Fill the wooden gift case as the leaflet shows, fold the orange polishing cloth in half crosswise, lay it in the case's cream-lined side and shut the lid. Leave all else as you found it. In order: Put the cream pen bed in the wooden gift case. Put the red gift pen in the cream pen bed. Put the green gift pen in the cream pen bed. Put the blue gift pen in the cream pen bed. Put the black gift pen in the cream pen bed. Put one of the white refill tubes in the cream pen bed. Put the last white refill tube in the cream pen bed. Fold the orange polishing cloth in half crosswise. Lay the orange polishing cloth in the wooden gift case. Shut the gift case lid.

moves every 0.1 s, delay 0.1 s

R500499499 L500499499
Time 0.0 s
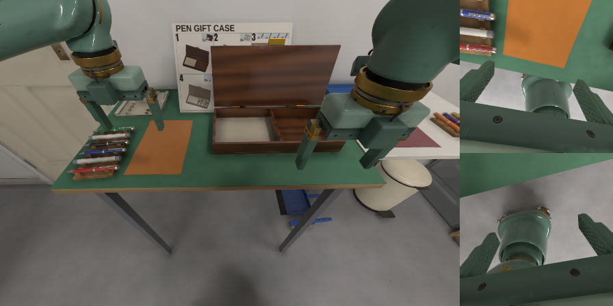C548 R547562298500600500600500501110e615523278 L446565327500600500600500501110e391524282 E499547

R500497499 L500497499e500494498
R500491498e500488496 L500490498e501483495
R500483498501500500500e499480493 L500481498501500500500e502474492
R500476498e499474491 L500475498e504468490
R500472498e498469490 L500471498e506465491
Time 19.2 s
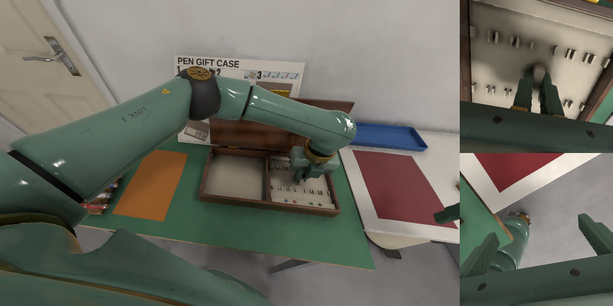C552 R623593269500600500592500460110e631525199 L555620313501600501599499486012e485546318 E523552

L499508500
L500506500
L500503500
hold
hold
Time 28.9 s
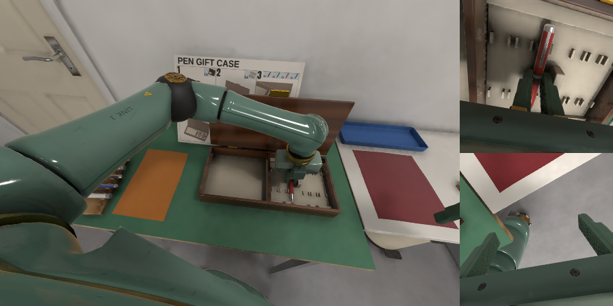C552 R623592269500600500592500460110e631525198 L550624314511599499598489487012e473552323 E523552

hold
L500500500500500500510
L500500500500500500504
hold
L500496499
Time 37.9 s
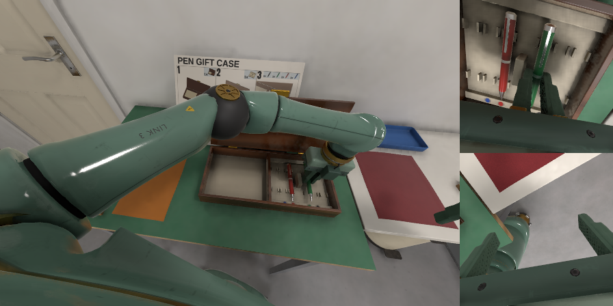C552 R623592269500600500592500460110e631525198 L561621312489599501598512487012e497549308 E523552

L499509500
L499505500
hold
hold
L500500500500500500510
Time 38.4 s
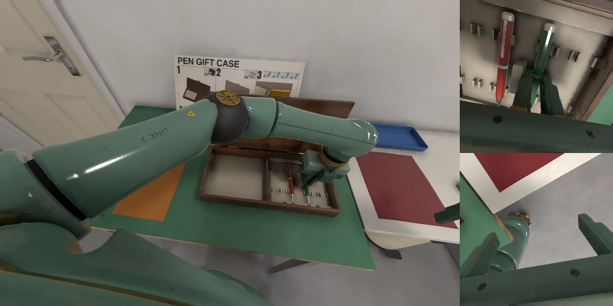C552 R623592269500600500592500460110e631525198 L561624312489599501599511487012e497551308 E523552

L500500500500500500504
L499497500
L500493500
L502483499
L503470499
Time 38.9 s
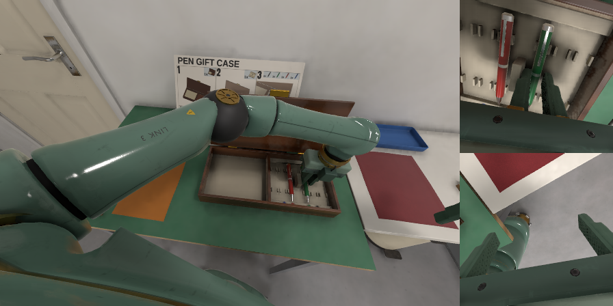C552 R623592269500600500592500460110e631525198 L562620312489599501599511487016e497549308 E523552

L491466500500504500500
L468472501500510499500
L447482503500514499500
L435492504499516499500
L432499504499518500500
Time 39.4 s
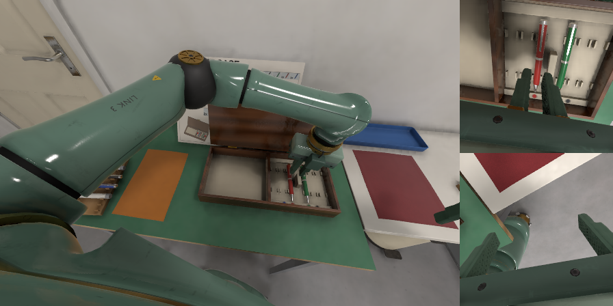C552 R623592269500600500592500460110e632525198 L542608314492600504595509469016e476540323 E523552

L431501504499518500500
L430501504499518500500
L430502504499518500500
L431503503498518501500
L431503503498518501500
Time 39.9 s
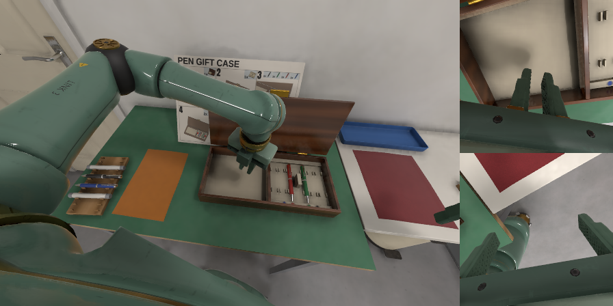C552 R623592269500600500592500460110e632525198 L506608317495600505579507439016e438540330 E523552

L430503502498518501500
L430503501499517500500
L431503501499517500500
L430503500498518501500
L430503499498518501500
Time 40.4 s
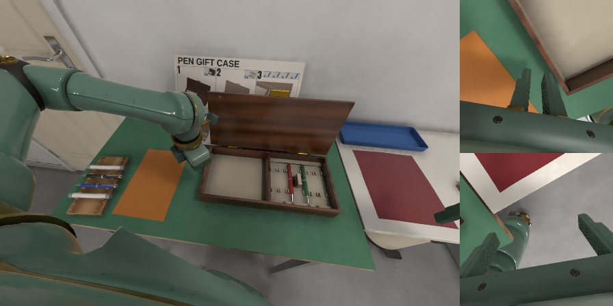C552 R623592269500600500592500460110e632525198 L468610318498600504554504416016e397543315 E523552

L430503498499517501500
L430503496499517501500
L430502495498517501500
L430502494498517501500
L430502493498517500500
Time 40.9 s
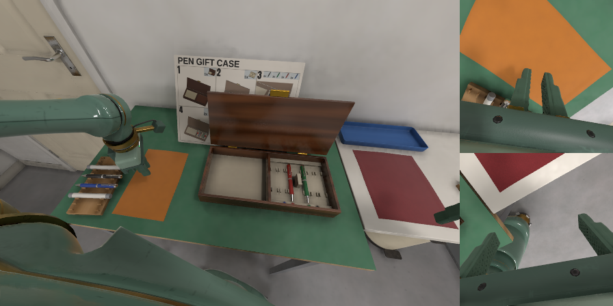C552 R623592269500600500592500460110e632525198 L431611317500600502525502403016e370538280 E523552

L431502491499516500500e484490435
L433502489499515501500e490495440
L442501489499513501500
L456501491499510501500
L472500494499507501500
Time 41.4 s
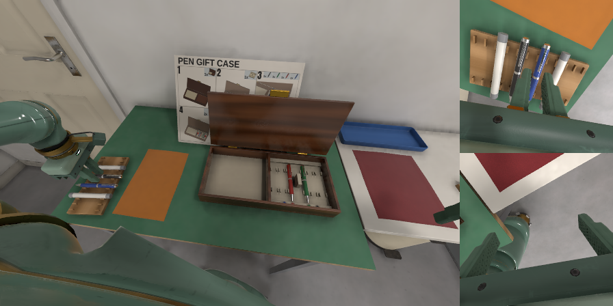C552 R623592269500600500592500460110e632525199 L399612313501600501499501400016e365535251 E523552

L488500498
hold
L500500500
hold
L500504499500500500510
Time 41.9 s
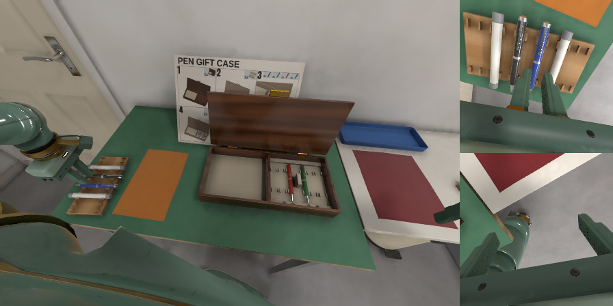C552 R623592269500600500592500460110e632525199 L396612312500600500496500400016e365535250 E523552

L500512499
L500518500e500507505
L500520500
L500518500
L500516500
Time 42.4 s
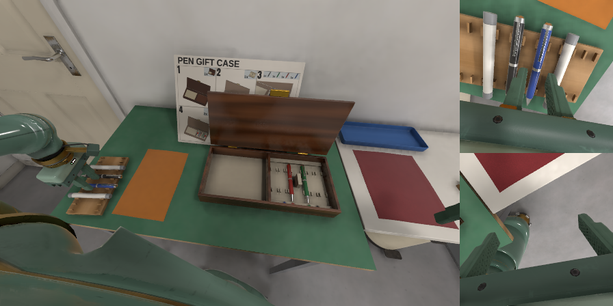C552 R623592269500600500592500460110e632525198 L396621312500600500496500400026e365537253 E523552

L500511499
hold
L500500500
hold
hold
L500500500500500500482
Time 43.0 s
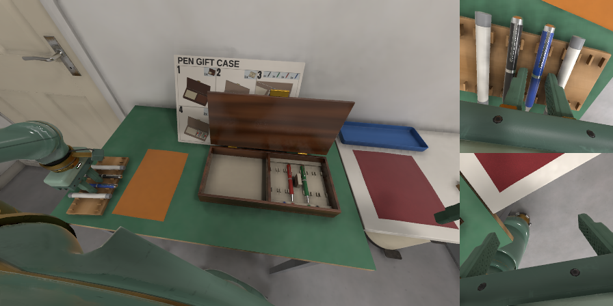C552 R623592269500600500592500460110e632525198 L396624312500600500496500400024e365537254 E523552

hold
hold
hold
L500493499500499500496
L500481499e500498491
L510472501500497500500e500497496
